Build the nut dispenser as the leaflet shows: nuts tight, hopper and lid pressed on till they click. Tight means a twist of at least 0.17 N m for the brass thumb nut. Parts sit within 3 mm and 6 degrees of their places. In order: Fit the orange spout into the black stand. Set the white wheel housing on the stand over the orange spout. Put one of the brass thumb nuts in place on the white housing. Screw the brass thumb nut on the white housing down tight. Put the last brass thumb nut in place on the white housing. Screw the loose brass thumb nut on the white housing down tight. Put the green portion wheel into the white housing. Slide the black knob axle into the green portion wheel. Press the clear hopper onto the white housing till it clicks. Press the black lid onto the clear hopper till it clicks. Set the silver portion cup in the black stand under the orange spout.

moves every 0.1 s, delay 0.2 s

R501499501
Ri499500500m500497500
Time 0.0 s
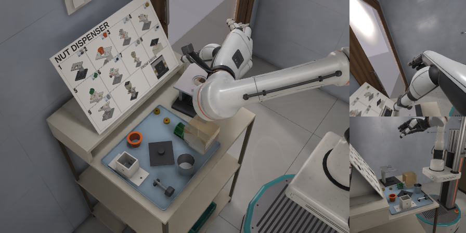C553 R526679445465554577579473555136t521485675i530648677m506649678r482650673l460647646e625652398

Ri497500500m500473498r500485502l500497502
Ri494500500m501438479r501441491l502469509
Ri493500499m502424446r502417458l509424494
Rm503446440r503431425l510415454
Rm502478458r502470436l506447436
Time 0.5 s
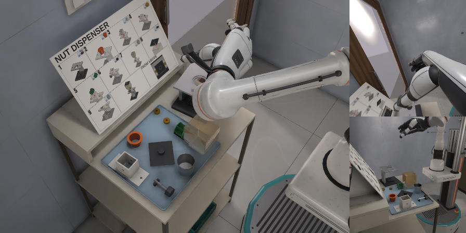C553 R525679446465554577579473555118t521484675i525648677m506599665r483606670l462625654e625652398

Rm501496484l501488453
Rm500499491r501500492l500502479
Ri500501500m500500494r501500497l501501493
R495503502501498499500t500506501i500496500l501500495
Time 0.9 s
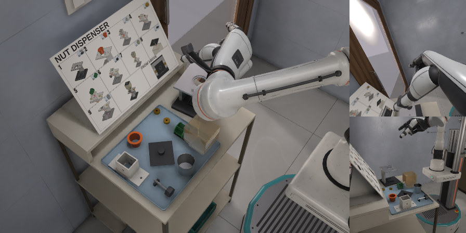C553 R525679446465554577579473555097t521484675i522643678m509562611r485557596l469555591e625652398

R485508504501494498500t500511501i500490500
R475514505502491497500t500513501i500488500
R468519505502488497500t500513500i500489500
R463524504501486497500t500512500i500488500
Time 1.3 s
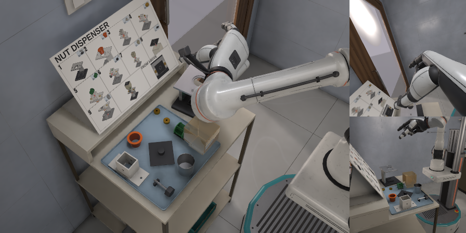C553 R522681446463554576576471558088t522491676i522637678m509562606r486557594l470555585e624652398

R463527502499486497500t500512500i500495500
R463530500498486498500t500506500i500496500
R465532497497485499500t500505500i500497500
R467533495496485499500t500503500i500495500m500500499r500500499
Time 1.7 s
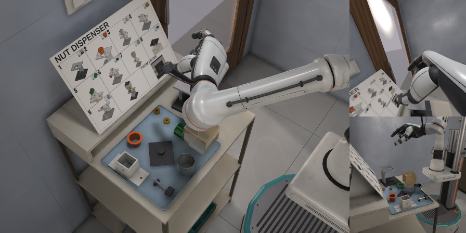C553 R506691447453555569563466570064t522507677i522623678m509562606r486557594l470555584e618654398

R469534493494486500500t500516500i500484500m500500496r500501497l501501497
R470536492493487501500t500505500i500496500m500500499r499500500l501500500
R472537490492487501500t499497500i499505500m500500501l500500501
R475537488491487501500r500500502
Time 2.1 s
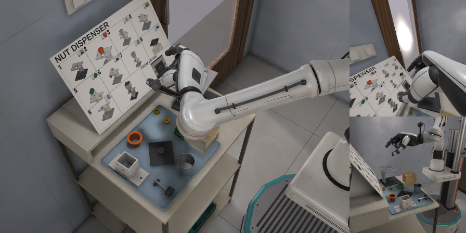C553 R489707445442559556548469582053t522515677i522616678m509562604r486557593l470556584e613656397

R477537486490488501500t500495500
R479537485490489501500
R480537484490489502500
R484533485490491502500
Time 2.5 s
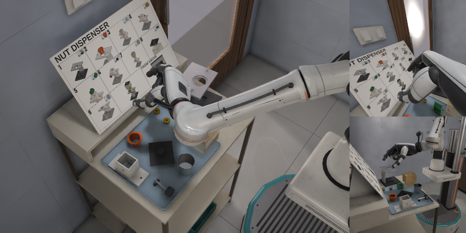C553 R475726437432565535531482593058t521512677i521621678m509562605r486557594l469556585e608659397

R488527487491493501500
R492520489492494501500
R495514492494496501500
R498507495496497501500
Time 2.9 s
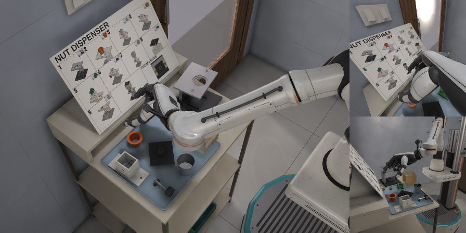C553 R469739431428566520521494598058t521512677i521621678m509562605r486557594l470556585e605660398

R500502498
hold
hold
hold
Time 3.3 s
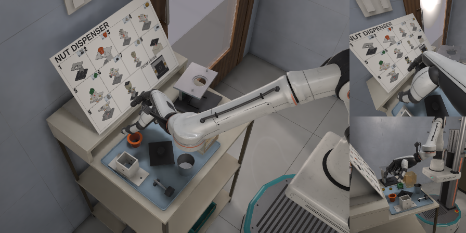C553 R467743428426566512517500599058t521512677i521621678m509562605r486557594l470556585e604660398

hold
hold
R502498500
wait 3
R502502500
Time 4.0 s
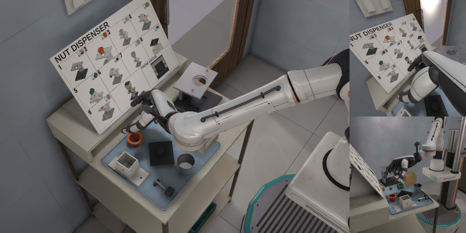C553 R467743428426567512517500599058t521512677i521621678m509562605r486557594l470556585e605660398

R502508500e499509500
R501516500e499518500
R501522501e499522500
R501523501e498522500
R501522500e499522500
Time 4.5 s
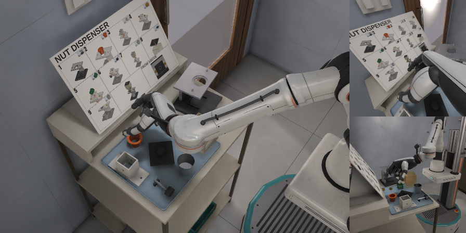C553 R467749428427567512517500599058t521512677i521621678m509562605r486557594l470556585e604666398

R501520500e499522500
R502519500e500521500
R502516500e501520500
R501511500e502518500
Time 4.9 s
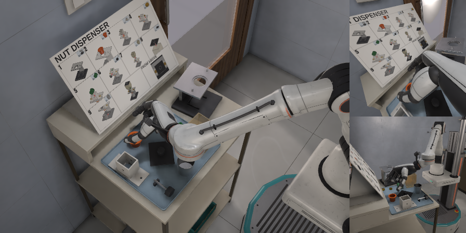C553 R467759428427567512517500599058t521512677i521621678m509562605r486557594l470556585e604676398

hold
hold
hold
hold
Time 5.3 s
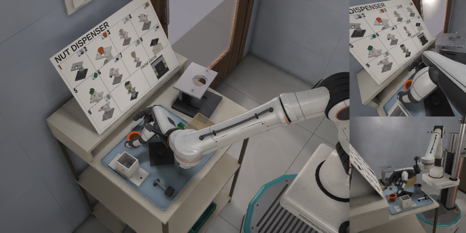C553 R467763428426566512517500599058t521512677i521621678m509562605r486557594l470556585e605680398

hold
R503506500500500499500t500505500i500497500
R505513501501500499500t500506500i500496500
R505516501
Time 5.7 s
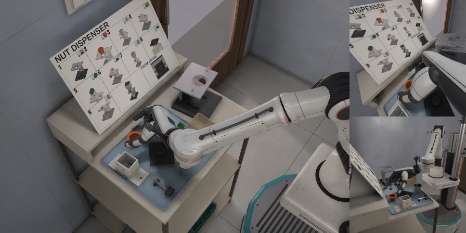C553 R467763428427567512517500599058t521512677i521621678m509562605r486557594l470556585e605680398

R504514500t500503500i500496500
R504513500500500499500t500502500r500500499
R503511500t500510499i501489499m500500497r500500497l501500498
R501509500t500502500i501498500m501500500r499500500l501500500
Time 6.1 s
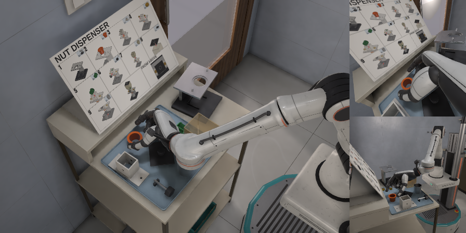C553 R468770428427567513517499599050t522518677i521617678m509562605r486557594l470556585e603681398

R501506500t500498500i500501500m500500501r500500501
R501503501l500500501
R501501501
R501500500
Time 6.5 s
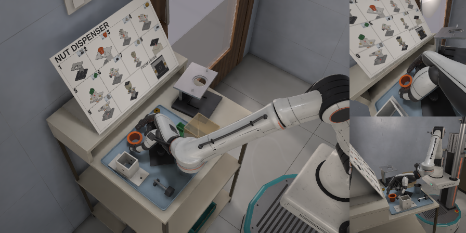C553 R469774428428568513516499599044t522522677i522612678m509562605r486557593l470556584e601682397

hold
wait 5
Rt500507500i500495500
hold
Rt500507500i500495500
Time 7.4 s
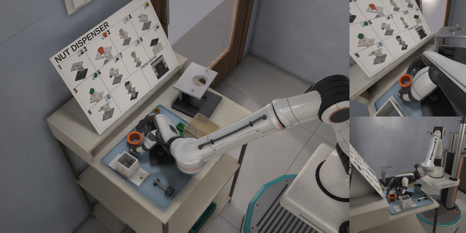C553 R469775428428568513517499599047t522519677i521613678m509562605r486557594l470556584e601682397

Rt500504500i500495500
Rt500504500i500495500
Rt500504500i500495500
Rt500504500i500495500
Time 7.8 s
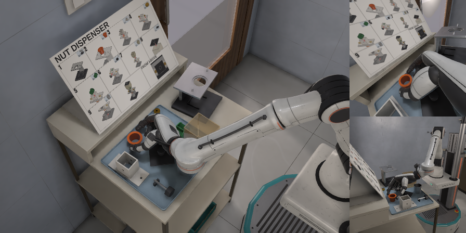C553 R469775428428568513517499599036t522527677i521607678m509562605r486557594l470556584e601682397

Rt500504500i500495500
Rt500499500i500499500
Rt500504499i500495499m500500499r500500499l500500499
Rt501509498i501490498m500500495r500500496l501500496
Rt501513498i501488498
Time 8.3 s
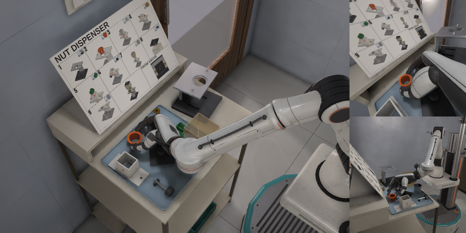C553 R469775428428568513517499599031t521530677i522603679m509562605r486557594l470556584e601682397

Ri501488498m500500495r500500496l501501496
Rt501513498i501488498m500500496r500500496l501501496
Rm500500496r500500496
Rm500500496r499501496l500501497
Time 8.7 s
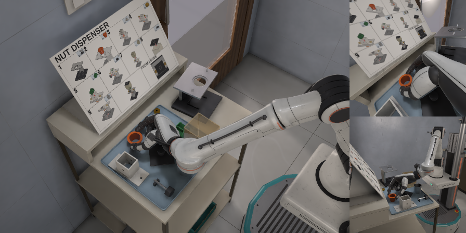C553 R469775428428568513517499599028t522532676i522601678m509562599r486557589l470556580e601682397

Rm500500496r499501496l500501497
R501493500m500500496r500501496l500501497
R501482500500501501500m500500496r500501496l500501497
R501469500500503501500
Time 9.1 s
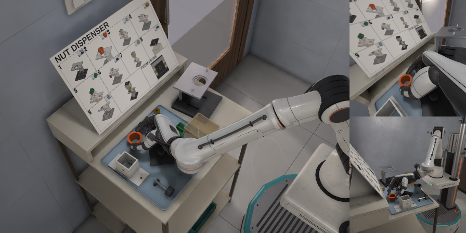C553 R469775428428568513517499599028t522532676i522601678m509562595r486557584l470558576e601682397

R502460500500507500500t500512498m500501497r499502498l500501498
R507457503500510499500
R516458510500512500500
R526463519500513500500m500501499r500502499
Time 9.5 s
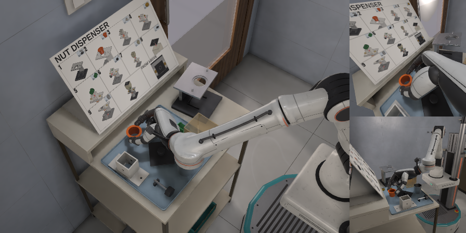C553 R469761428429568518524499597029t521532676i522601678m509563590r486559580l469559573e605680397

R533470525500512500500
R536476527500512500500
R538478529501512500500
R538479529501512499500
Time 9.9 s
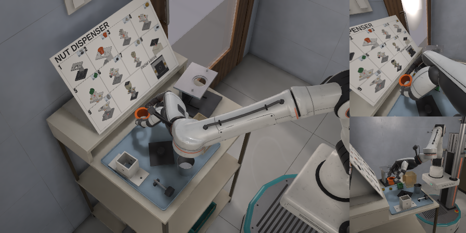C553 R481746438433568530541499591029t521532676i522601678m509564589r486561579l469559572e613676399

R540481530500513499500
R540485530500513500500
R540488531501513500500
R540491531501513499500
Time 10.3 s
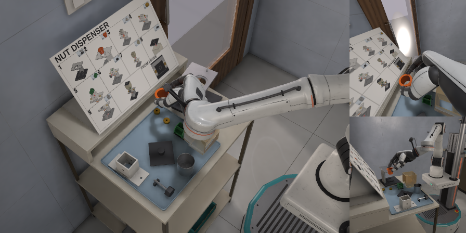C553 R498737451439568541556500583029t521532676i522601678m509564589r486561579l469559572e622673402

R541493531500513499500
R539495530500513500500
R537496528501512499500
R528502522501509499500
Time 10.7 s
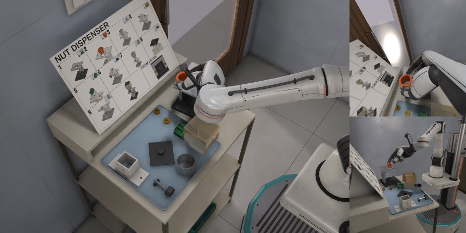C553 R513734463447568550568499573029t521532676i522601678m509564589r486561579l469559572e628671403

R516512512501507500500
R507517505
R502515502500502499500
R501508501
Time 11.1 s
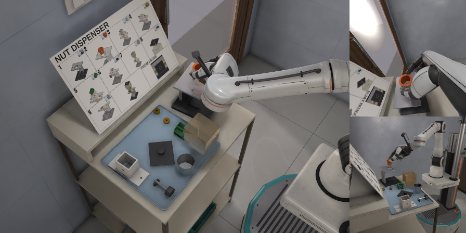C553 R525736473454567558577499563029t521532676i522601678m509564589r486561579l469559572e630671405

R501503501
hold
hold
hold
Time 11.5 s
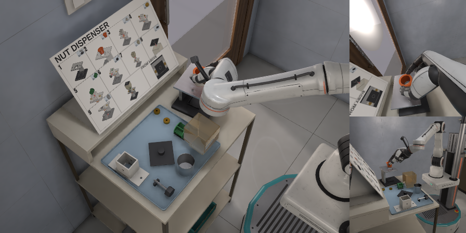C553 R525740473455568558578499562029t521532676i522601678m509564589r486561579l469559572e629671405

R501502499501500500500
R501506498502500501500
R501509498
R502509499
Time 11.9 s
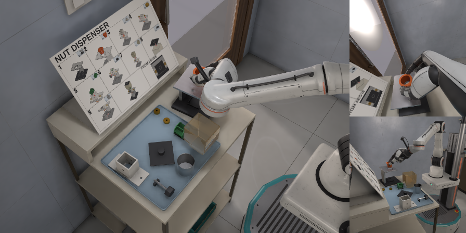C553 R525741473454567559578498562029t521532676i522601678m509564589r486561579l469559572e628671405

R502508500
R501508501
R501507501
R501506500
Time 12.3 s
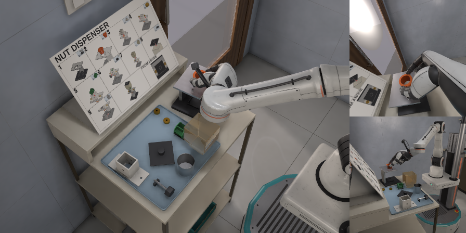C553 R525745472454566559578498562029t521532676i522601678m509564589r486561579l469559572e627671405

hold
R501501500
hold
hold
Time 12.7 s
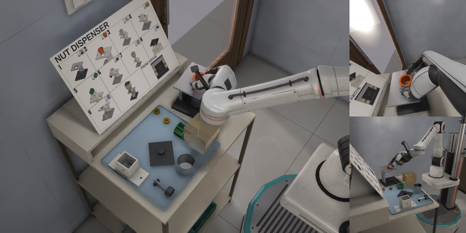C553 R525747472454566559578498562029t521532676i522601678m509564589r486561579l469559572e627672405

hold
Rt501506499i501494499
Rt499500500i500499500
Rt500499500i500501500
Rt500499500i500502500
Rt500498500i500502500
Rt500497500i500502500
Rt500492500i500507500m500498506r500498505l501498504
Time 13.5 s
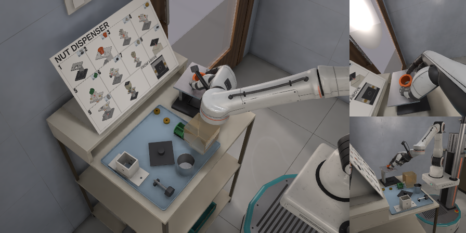C553 R525747472454566559578498562032t521530677i521603678m509564589r486561579l469559572e627672405

Rt501488500i500513500m500497510l500498505
R501500500t501487500i500513500m500497511r500496506l501498508
Rm500500509r500498507l501498506
Rt500496500m500501506r500499506l500500504
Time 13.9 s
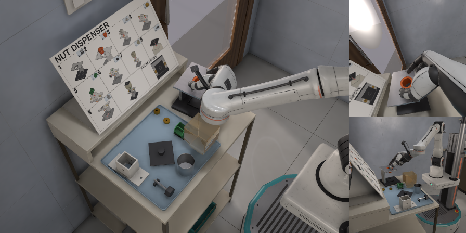C553 R525747472454566559578498562046t521520677i521614678m509561596r486559584l469557576e626672405

Rm500501504r500501505l500500502
Rr500500503l500500503
Rr500500503l501500502
R504494498m500500501l501500502
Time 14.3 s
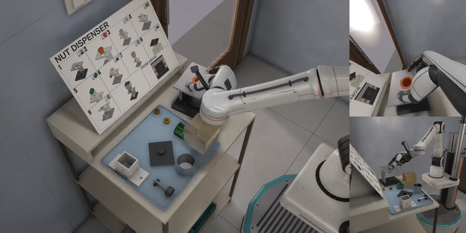C553 R525747472454566559578498562055t521514677i521619678m509562604r486557591l469556582e626672405

R507485493499499500500l501499501
R506481489498494500500
R499485489495488499500
R493490489493484498500
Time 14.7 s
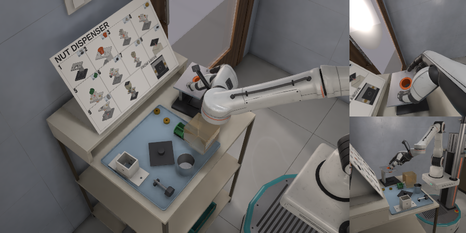C553 R526743470453567558577499564055t521514677i521619678m509561605r486557594l470555585e632670404

R489492488493483498500
R487492487493482499500
R486493488493482499500
R486493488493482499500
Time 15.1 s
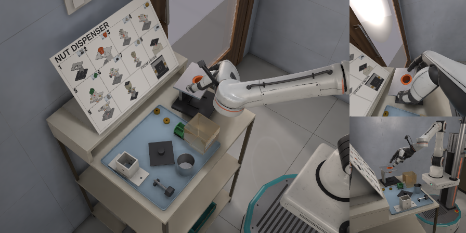C553 R522740464444573539560503580055t521514677i521619678m509561605r486557594l470555585e642669404

R486492488492482499500
R486492488492482499500
R485493488493482499500
R485494489493483499500
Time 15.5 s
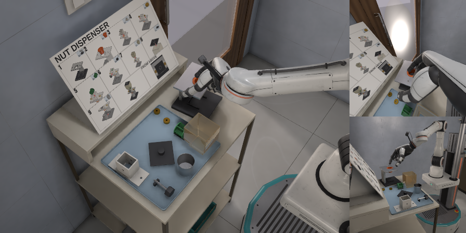C553 R515738457439578514537512592055t521514677i521619678m509561606r486557594l470555585e647669403

R485495489493483499500
R485496489493482499500
R485497489493482499500
R484497490493483499500
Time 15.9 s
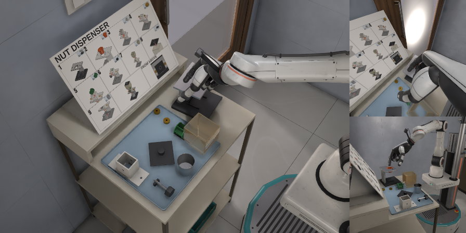C553 R508737450441580490513522597055t521514677i521619678m509561606r486557594l470555585e646669403

R484499490493483499500
R484501489493483500500
R483503487495483501500
R480505484498483504500
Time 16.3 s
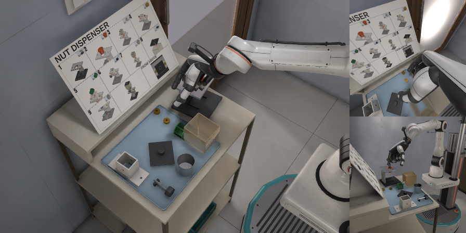C553 R502736443449579467488532594055t521514677i521619678m509561606r486557594l470555585e641669405

R477509479501484508500
R476513476502485511500
R476517475503486512500
R477519477503487512500
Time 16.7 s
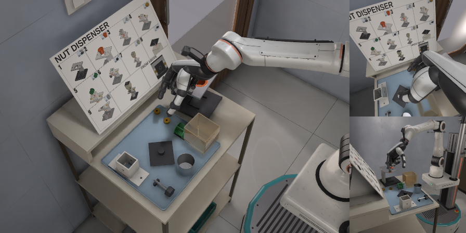C553 R492739434454575453463532587055t521514677i521619678m509561606r486557594l470555585e636670407

R478519479502488511500
R480519482502488511500
R483518484502490509500
R486515486502492508500
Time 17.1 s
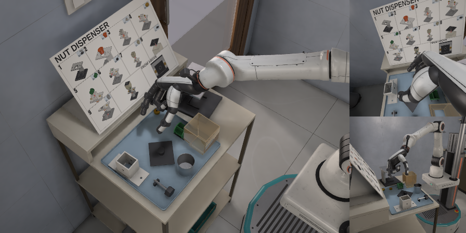C553 R482747423454570446441521578055t521514677i521619678m509561606r486557594l470555585e630671408

R487514486502492508500
R486515487502492507500
R486515486501492507500
R486514486501492507500
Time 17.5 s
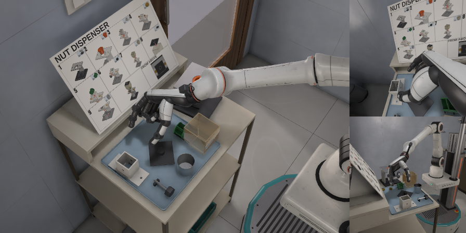C553 R475754416454567441428511569055t521514677i521619678m509561606r486557594l470555585e623673410

R487516487501493506500
R488519487501494506500
R492517490501496504500
R496512493
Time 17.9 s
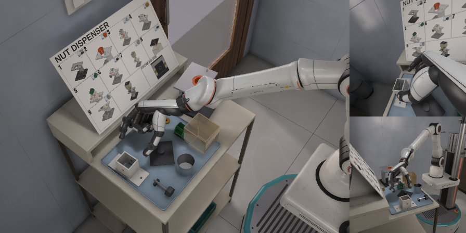C553 R469760410456564438420503560055t521514677i521619678m509561606r486557594l470555585e616675411

R499506496
hold
hold
R499506494499500500500t500501500
